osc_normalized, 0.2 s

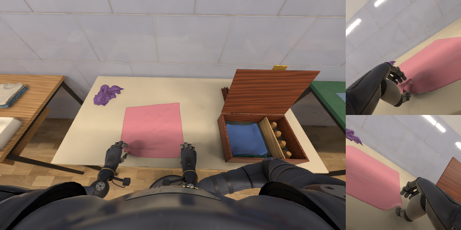R 312 -52 34, 50 7 -86, 87 -6 50, 34, tips 15 22 124, 21 71 125, 4 71 125, -13 72 121, -28 74 109. L 320 259 34, 50 -9 -86, -87 -3 -50, 32, tips 15 -24 124, 21 -70 125, 4 -71 125, -12 -71 122, -28 -73 109. Base. Head 0 57. Camera 120 0 707, 54 0 -84, 0 -100 0

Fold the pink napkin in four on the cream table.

[-0.057, -0.026, 0.012, 0.000, 0.000, 0.000, 0.22, 0.000, 0.000, 0.000, 0.000, 0.010, 0.000, 0.000, 0.010, 0.000, 0.000, 0.010, 0.000, 0.003, 0.010, 0.000, -0.047, 0.019, 0.006, 0.000, 0.000, 0.000, 0.21, 0.000, 0.015, 0.000, 0.000, -0.010, 0.000, 0.000, -0.010, 0.000, 0.000, -0.010, 0.000, 0.006, -0.010, 0.000, 0.000, 0.000, 0.000, 0.000, 0.000]
